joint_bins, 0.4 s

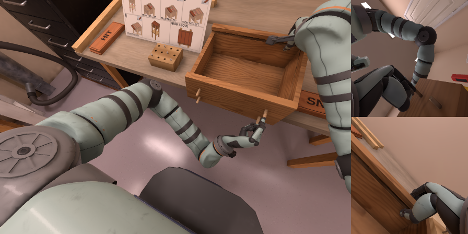R joints 69 20 -25 89 37 -100 72, 705 -76 818, 26 0 -97, 97 -2 26, 14, tips 13 25 104, 18 51 106, 5 52 105. L joints 74 22 -109 100 -51 -119 118, 431 -70 793, 93 -26 25, 34 45 -82, 0, tips 18 -37 68, 14 -40 104, 5 -37 62. Torso joints 108. Base. Head 27 50. Camera 224 34 1179, 29 29 -91, 43 -89 -15

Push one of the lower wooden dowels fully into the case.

128 128 128 128 128 128 128 0 128 128 129 128 128 128 127 127 128 130 130 133 119 127 135 136 0 128 128 128 128 128 128 128 128 128 128 128 128 128 128 128
